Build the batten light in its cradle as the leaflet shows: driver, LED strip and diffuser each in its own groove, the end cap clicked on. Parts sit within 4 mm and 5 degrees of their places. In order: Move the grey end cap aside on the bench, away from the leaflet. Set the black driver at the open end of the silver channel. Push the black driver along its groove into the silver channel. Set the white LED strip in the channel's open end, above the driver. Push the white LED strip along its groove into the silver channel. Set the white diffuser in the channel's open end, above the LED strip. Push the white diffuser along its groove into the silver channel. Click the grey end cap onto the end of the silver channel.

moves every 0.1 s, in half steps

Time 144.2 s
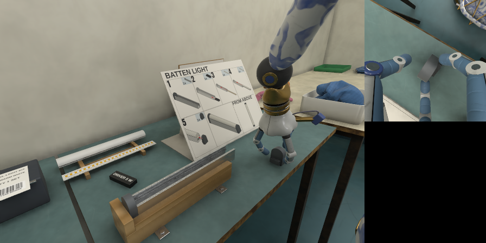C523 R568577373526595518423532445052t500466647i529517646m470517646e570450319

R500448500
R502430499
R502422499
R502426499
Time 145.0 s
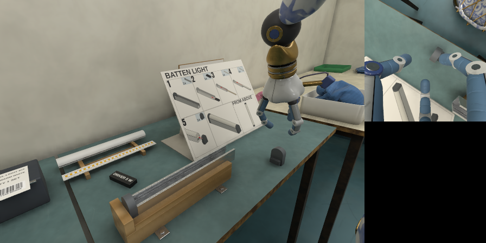C523 R569555373526595518423532444052t500466647i529517646m470517646e581441308

hold
hold
R500496500
R500482500e498482499
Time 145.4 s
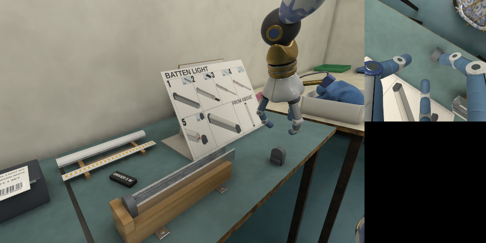C523 R569554373526595518423532445052t500466647i529517646m470517646e581441308

R500466500e498464499
R500452500e499454498
R501448502e505454497
R501450502e503456497
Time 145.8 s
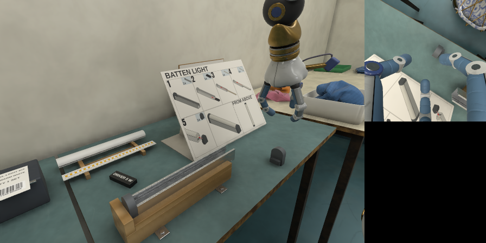C523 R568544373526595518423532445052t500466647i529517646m470517646e581432308

R500458500e499458498
R500466500e497460503
R500482500e495472505
hold
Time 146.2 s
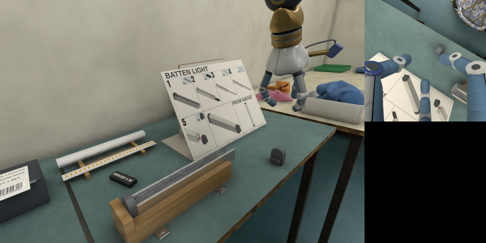C523 R568539373526595518423532445052t500466647i529517646m470517646e580425308

hold
hold
hold
hold
B502500505
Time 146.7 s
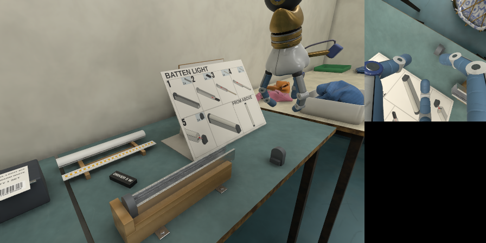C523 R568539373526595518423532445052t500466647i529517646m470517646e580425308

B507500515
B513501527
B519502538
B524503548
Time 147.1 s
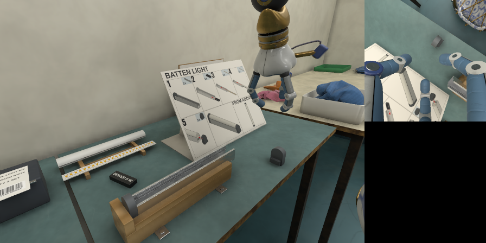C523 R558539374525595520427532439052t500466647i529517646m470517646e575425310

B528503557
B532503565
B535504572
B538505577
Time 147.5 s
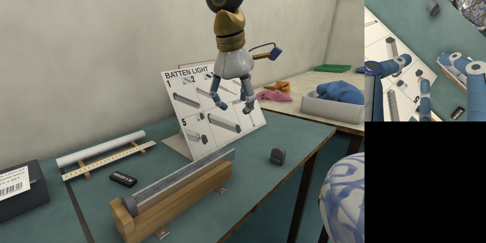C523 R531539372521595524439532427052t500466647i529517646m470517646e559425312

B539505580
B540505582
B540505582
B539505579
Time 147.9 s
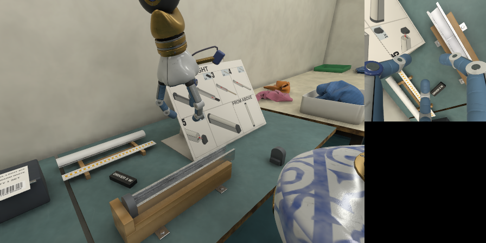C523 R498539362515595528458532415052t500466647i529517646m470517646e539425311

B536505575
B534505571
B531504564
B527503556
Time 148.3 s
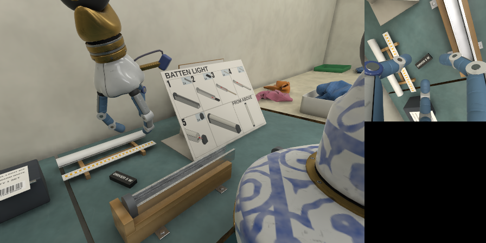C523 R471539347509595531477532408052t500466647i529517646m470517646e522425305

B523502546
B518501536
B512501525
B506501512
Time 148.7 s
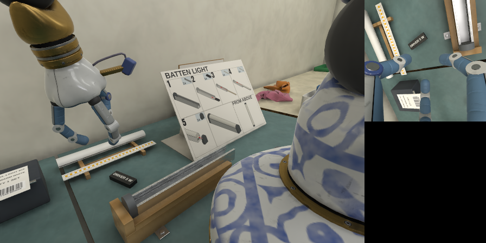C523 R458539337505595531487532406052t500466647i529517646m470517646e513425301

hold
hold
R501502502t500499500
R500510506496504501500t500496500i503502500m497502500
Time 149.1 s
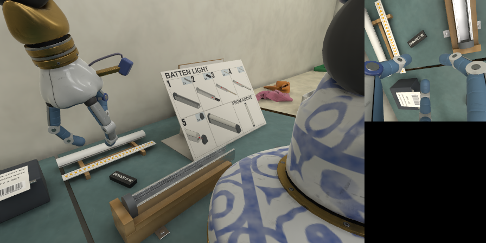C523 R457539336505595531488532406052t500466647i529517646m470517646e513425301

R498524515493510504500
R494548531485518506500
R492568541479524508500
R491590552474532511500
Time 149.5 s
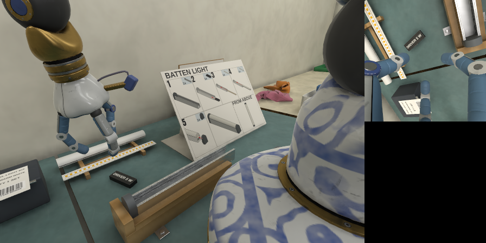C523 R456548342505598521475522406059t500462647i532519646m467519646e506429307

R490598558472536511500
R491594554474534511500
R493582545478528510500
R497558528485518506500
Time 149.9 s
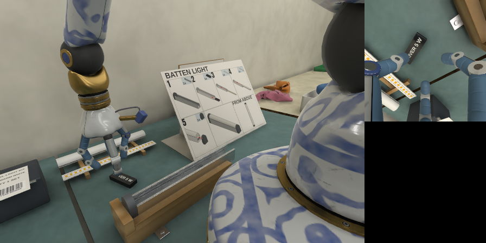C523 R454568352501600503453503412059t500462647i532519646m467519646e496440324

R499538511
R498518501
hold
hold
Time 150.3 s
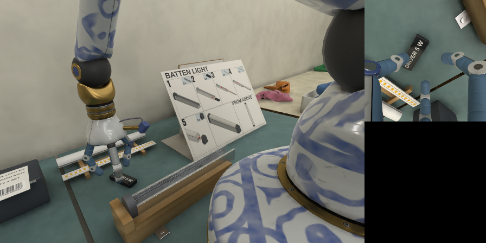C523 R454573353500600500450500414059t500462647i532519646m467519646e495444328

hold
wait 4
R508504508500502500500
R515512517
R515528519501502502500
